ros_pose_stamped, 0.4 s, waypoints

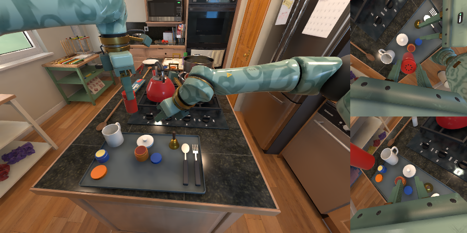R 515 -33 200, 42 47 -77, 60 -78 -15, 32. L 519 65 308, 0 0 -100, -95 -30 0, 37. Base. Head -10 39. Camera 140 -15 503, 76 -13 -63, -17 -98 0
right_pose: {position: {x: 0.5148, y: -0.0326, z: 0.1997}, orientation: {x: -0.899, y: -0.279, z: -0.289, w: 0.173}}
right_gripper: {position: 0.0318}
left_pose: {position: {x: 0.5189, y: 0.0650, z: 0.3079}, orientation: {x: 0.807, y: -0.591, z: 0.000, w: 0.002}}
left_gripper: {position: 0.0372}
base: {forward: 0.0000, left: 0.0000, turn_left: 0.000}
head: {pan: -0.174, tilt: 0.681}

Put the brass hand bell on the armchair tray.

right_pose: {position: {x: 0.5235, y: -0.0493, z: 0.1687}, orientation: {x: -0.955, y: -0.204, z: -0.187, w: 0.109}}
left_pose: {position: {x: 0.5132, y: 0.0751, z: 0.3048}, orientation: {x: 0.959, y: -0.283, z: -0.001, w: 0.001}}
left_gripper: {position: 0.0000}
base: {forward: 0.0000, left: 0.0001, turn_left: 0.000}
